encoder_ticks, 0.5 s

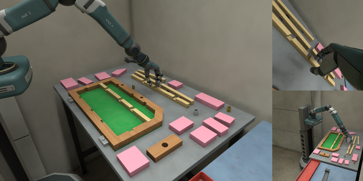R joints 2 57 84 1 -18, 730 -19 68, 3 -19 -98, 98 22 -1, 31, tips 15 24 124, 21 69 126, 4 70 125. Torso joints 745. Base. Camera 297 -835 524, 33 82 -48, 92 -39 -5
2070,2700,3006,2054,1838,31,15,24,124,21,69,126,4,70,125,745,0,0,2048

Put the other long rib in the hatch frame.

2063,2769,2897,2089,1845,31,15,24,124,21,69,126,4,70,125,745,0,0,2048
